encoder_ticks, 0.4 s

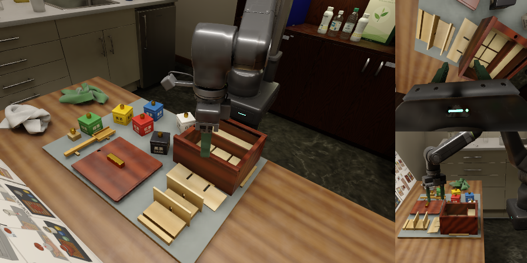R joints -17 39 79 3 62 81, 580 99 176, -1 5 -100, -91 -42 -1, 62. Torso joints 486. Base. Camera 974 274 539, -70 -36 -61, -51 86 8
1858,2486,2947,2082,2755,2965,62,486,0,0,2048

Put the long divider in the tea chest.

1858,2499,2932,2102,2758,2757,62,486,0,0,2048
